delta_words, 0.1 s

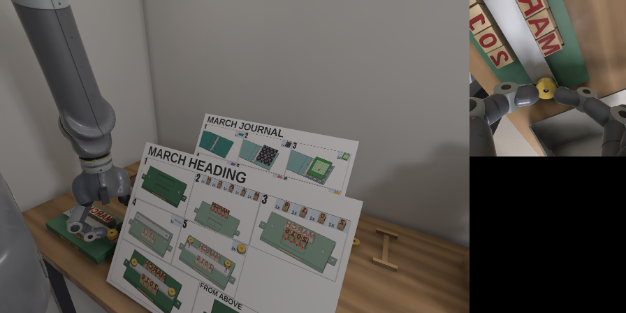R -284 424 479, 0 100 0, 86 0 51, 17, tips 0 -23 158, 30 108 169, 0 18 159, -30 109 169. Base. Camera 1265, 1 42 91, 100 -2 0

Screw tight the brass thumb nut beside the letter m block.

R down 1 near 1 cw 17 close 15t500510495i500495504m500486493r500496503 B500500500
